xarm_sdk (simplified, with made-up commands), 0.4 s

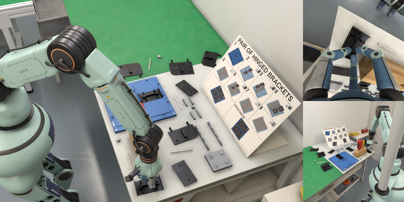R 385 -354 845, 0 0 -100, 10 100 0, 14, tips 0 -15 147, 13 8 147, -13 8 147. Base. Camera 194 -923 1927, 23 63 -74, 94 -34 -1
arm.set_servo_cartesian([384.9, -353.6, 844.6, 179.9, -0.2, 174.3])
arm.set_gripper_position(86)
arm.move_thumb(0.0, -15.4, 146.5)
arm.move_index(12.9, 7.5, 146.6)
arm.move_middle(-13.1, 7.8, 146.9)
base.move(0.0, 0.0, 0.0)

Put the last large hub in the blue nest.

arm.set_servo_cartesian([383.1, -353.6, 819.5, 179.9, -0.2, 174.3])
arm.move_thumb(0.0, -15.1, 146.5)
arm.move_index(12.7, 7.5, 146.6)
arm.move_middle(-13.3, 7.8, 147.0)
base.move(0.0, -0.2, 0.0)
